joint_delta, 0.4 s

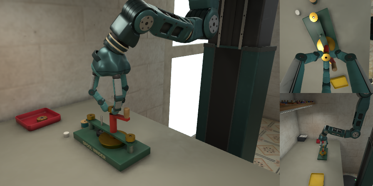R joints -9 -4 105 -29 -74 -132, 408 2 132, 0 0 -100, -79 61 0, 20, tips 0 -19 152, 16 9 151, -16 9 151. Torso joints 834. Base. Camera 628 484 340, -51 -80 -31, -84 54 0

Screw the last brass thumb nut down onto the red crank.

R477541454422373698485t500508496i492494496m508494496 B500500500
